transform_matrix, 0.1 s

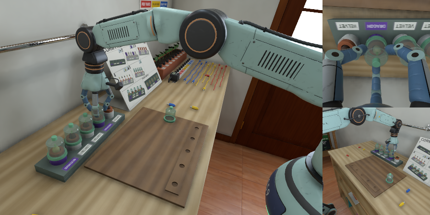R 684 -60 92, 0 0 -100, 46 89 0, 39, tips 0 -28 146, 24 14 146, -24 13 146. Base. Camera 279 454 481, 26 -83 -49, -93 -35 11
matrix: -0.888 0.459 -0.002 0.684 0.459 0.888 -0.001 -0.060 0.001 -0.002 -1.000 0.092; gripper: 0.039; thumb: 0.000 -0.028 0.146; index: 0.024 0.014 0.146; middle: -0.024 0.013 0.146
base: 0.000 0.000 0.000

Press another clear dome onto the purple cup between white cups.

matrix: -0.888 0.459 -0.003 0.684 0.459 0.888 -0.001 -0.060 0.003 -0.002 -1.000 0.080; gripper: 0.024; thumb: 0.000 -0.012 0.140; index: 0.005 0.001 0.136; middle: -0.004 0.002 0.137
